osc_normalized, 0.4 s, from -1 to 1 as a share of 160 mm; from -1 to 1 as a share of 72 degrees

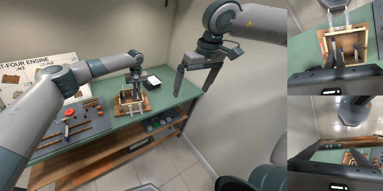R 431 -296 273, 0 0 -100, 0 100 0, 128. L 666 -101 79, 0 0 -100, 0 100 0, 8. Base. Head -13 43. Camera 137 -21 577, 71 -17 -69, -23 -97 0

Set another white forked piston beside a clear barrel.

[0.000, 0.000, 0.000, 0.000, 0.000, 0.000, -1.00, -0.060, -0.002, -0.013, 0.000, 0.000, 0.000, 1.00, 0.000, 0.000, 0.000, 0.000, 0.000]
